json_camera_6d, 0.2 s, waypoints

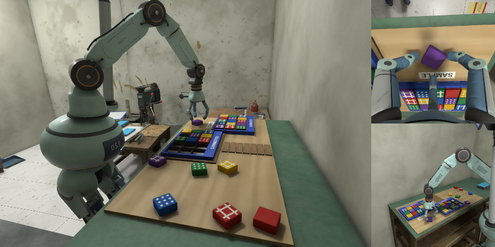R 65 -38 1178, 4 96 28, 75 -22 63, 65, tips 0 -40 146, 35 20 146, -36 20 147. Base. Camera 366, -5 -96 -29
{"arm": {"position": [0.065, -0.038, 1.178], "rotation": [-0.661, -0.185, 0.727, 0.749, -0.216, 0.626], "gripper": 0.065, "thumb": [0.000, -0.040, 0.146], "index": [0.035, 0.020, 0.146], "middle": [-0.036, 0.020, 0.147]}, "base": [0.000, 0.000, 0.000]}

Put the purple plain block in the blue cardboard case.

{"arm": {"position": [0.064, -0.035, 1.179], "rotation": [-0.672, -0.182, 0.718, 0.739, -0.221, 0.636], "gripper": 0.065, "thumb": [0.000, -0.040, 0.146], "index": [0.035, 0.020, 0.146], "middle": [-0.036, 0.021, 0.147]}, "base": [0.000, 0.000, 0.000]}
